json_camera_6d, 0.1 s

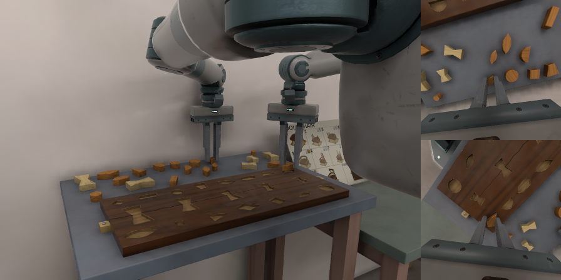R 224 63 916, 0 97 23, -87 -11 47, 25. L 4 55 1045, 0 97 23, -93 8 -36, 18. Base. Camera 318, 0 -97 -23
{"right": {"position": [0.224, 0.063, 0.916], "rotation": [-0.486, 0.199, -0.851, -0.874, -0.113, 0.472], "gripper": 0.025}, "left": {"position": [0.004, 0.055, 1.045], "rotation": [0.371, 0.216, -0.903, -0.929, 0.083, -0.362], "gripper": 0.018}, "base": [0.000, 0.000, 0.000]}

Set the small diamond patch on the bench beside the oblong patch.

{"right": {"position": [0.225, 0.075, 0.918], "rotation": [-0.486, 0.200, -0.851, -0.874, -0.114, 0.473], "gripper": 0.014}, "left": {"position": [0.005, 0.056, 1.045], "rotation": [0.371, 0.214, -0.903, -0.928, 0.081, -0.362], "gripper": 0.002}, "base": [0.000, 0.000, 0.000]}
